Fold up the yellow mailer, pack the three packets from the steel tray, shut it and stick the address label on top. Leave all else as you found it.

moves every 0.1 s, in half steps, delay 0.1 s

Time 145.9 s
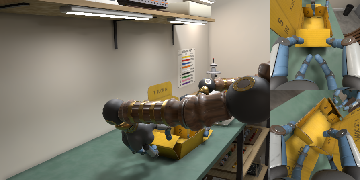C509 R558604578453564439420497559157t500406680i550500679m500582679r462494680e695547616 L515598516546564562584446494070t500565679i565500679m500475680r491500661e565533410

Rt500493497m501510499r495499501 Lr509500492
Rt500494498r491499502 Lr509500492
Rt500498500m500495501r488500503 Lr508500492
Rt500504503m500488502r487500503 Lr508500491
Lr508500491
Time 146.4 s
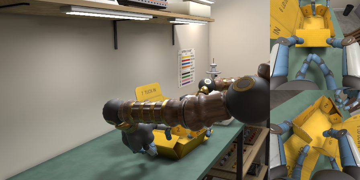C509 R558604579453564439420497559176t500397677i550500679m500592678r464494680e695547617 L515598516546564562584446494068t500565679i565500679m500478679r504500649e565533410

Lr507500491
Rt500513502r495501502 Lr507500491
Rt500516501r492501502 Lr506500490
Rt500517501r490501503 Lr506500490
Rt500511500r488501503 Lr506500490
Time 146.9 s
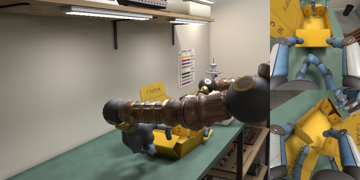C509 R558604578453564439420497559160t500410679i550500679m500589679r463494680e695547616 L515598516546564562584446494068t500565679i565500679m500478679r515500634e565533410

Rt500502501r487500503 Lr505500490
Rt500495501 Lr505500490
Rt500497500r497499500 Lr504500490
Rr496499500 Lr504500492
Rt500505499r494499500 Lr504500493
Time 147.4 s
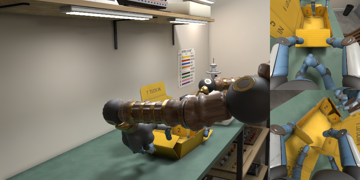C509 R558604579453564439420497559162t500406679i550500679m500588679r463494680e695547617 L515598516546564562584446494068t500565679i565500679m500478679r522500620e565533410

Rt500507499r491500502 Lr504500494
Rt500509500r488500503
Rt500509501r487501503
hold
hold
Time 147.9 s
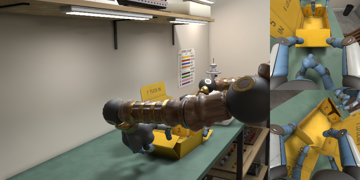C509 R558604578453564439420497560156t500412679i550500679m500588679r462494680e695547617 L515598516546564562584446494068t500565679i565500679m500478679r526500614e565533410

hold
hold
L511508513
L522516524
L527514532
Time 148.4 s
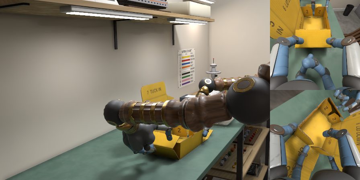C509 R558604578453564439420497560156t500413679i550500679m500588679r462495680e695547617 L517600518546564562584446494068t500565679i565500679m500478679r526500614e565534411

L528506534500498500500
L527500532
L524496529498500501500e496498512
L521490528496500501500e493492509
L520486524495500504500e491492505
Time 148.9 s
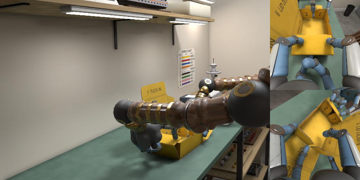C509 R558604578453564439420497560156t500413679i550500679m500588679r462494680e695547616 L523601527545565561584446496068t500565679i565500679m499478679r526500614e566536413

L519484523494500507500m502500499
L516486520490500508500m503501499
L511492517482500513500m504502498
L508498516470500522500m505503499
L508500514465500526500m505503499
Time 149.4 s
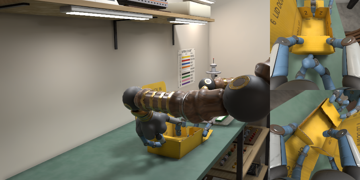C509 R558604578453564439420497560156t500413679i550500679m499588679r462494680e695547617 L526599531536579549590457504068t500565679i565500679m499478678r526500614e562530413

L509502514463502527500m506503500e458444529
L509506512463502527500m506503500e457444540
L509508512463500527500m506502501e462450551
L511510511465500526500m505501501e467456560
L510510509468502523500m503500500
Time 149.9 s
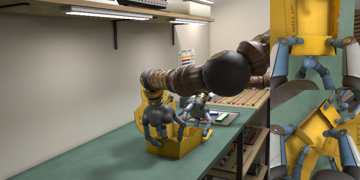C509 R558604578453564439420497560156t500413679i550500679m499588679r462494680e695547617 L526601533513597518598484514067t500565679i565500679m502478680r526500614e552516422

L507508506482502513500m501500499
L503504503493500505500i499499500m499498499
Lm499498499
Lm498499499
Lt500486500i490499500m498500499
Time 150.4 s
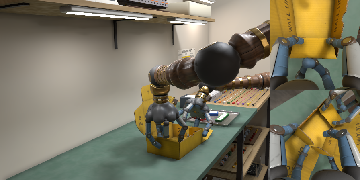C509 R558604578453564439420497560156t500413679i550500679m499588679r462495680e695547617 L527602533507599510599492515069t500565679i565500679m499476679r526500614e550514427

Lt500494504i495500502m499502500
Lt500494504m501504500
Lt500494504i499500502m503506500
Lt500493503m505506500
Lt500493503i499500500m505506499
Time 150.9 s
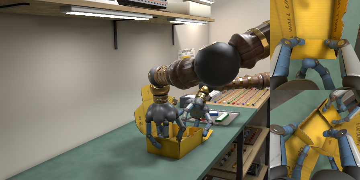C509 R558604578453564439420497560156t500413679i550500679m499588679r462495680e695547617 L526602533507599510599492515056t500553684i559499681m500478680r526500614e550514427

Lt500493502m505505498
L504500500t500492502m504503498
hold
hold
hold
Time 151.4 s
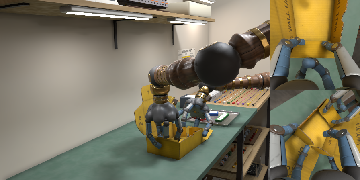C509 R558604578453564439420497560156t500413679i550500679m499588679r462495680e695546617 L527602533507599510599492515048t500546688i559499681m502478680r526500614e550514427

hold
Lt500476493i493501501m497499499
Li495501502m496496500
Li495500502m495495500
Li495500502m498498499
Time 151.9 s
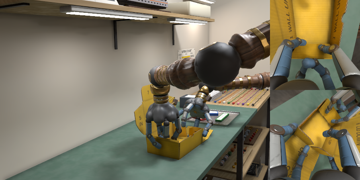C509 R558604578453564439420497560156t500413679i550500679m500588679r462495680e695547617 L527603533507599510599492515032t500527683i554500682m498475679r526500614e550514427

Lt500496498i495500501m501501499
Li494500501m503503499
Li494500501m503503500
Li494500501m503504500
Li493500500m504506500
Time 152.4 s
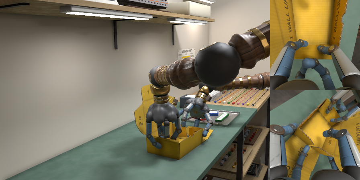C509 R558604578453564439420497560156t500413679i550500679m499588679r462495680e695547616 L527603533507599510599492515029t500524681i547500685m499476679r526500614e550514427

Li491500499m505506500
Li491500499m505506499
Li491500499m505505498
L503500501i491500499m504502498
hold
